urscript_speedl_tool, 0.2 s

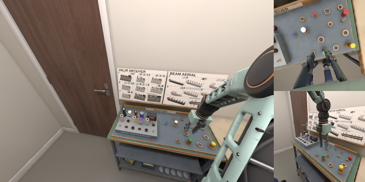R 366 573 379, 1 99 11, 98 1 -19, 41. Base. Camera 713, 0 55 84, 100 0 0

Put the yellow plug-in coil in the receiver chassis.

speedl(in_tool([-0.023, 0.235, 0.013, 0.00, -0.25, -0.01]), a=5)
rq_move(179)
set_base([0.000, 0.000, 0.00])
